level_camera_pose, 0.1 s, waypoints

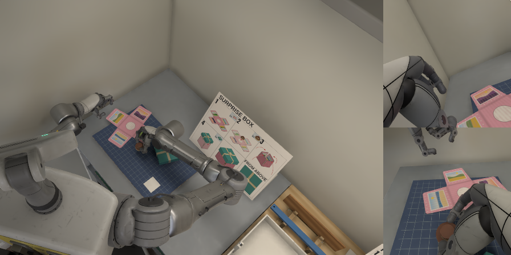R -102 1323 668, -43 82 -38, -42 19 89, 19, tips 16 26 122, 18 74 123, 7 47 70, -11 45 62. L -256 1277 831, 43 86 25, -51 47 -72, 27, tips 15 -21 122, 17 -80 124, 7 -47 81, -11 -44 71. Base. Camera 1393, 9 86 51, 99 -10 0
R474831417457582462458519589019t500500500i500500500m500500500r500500500 L436819458543586525449547428027t500500500i500500500m500500500r500500500 B500500500

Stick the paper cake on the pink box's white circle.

R470831429458582461455519587004t501508498i501494498m500501498r500500499 L436819458543586526449547428027r500501500
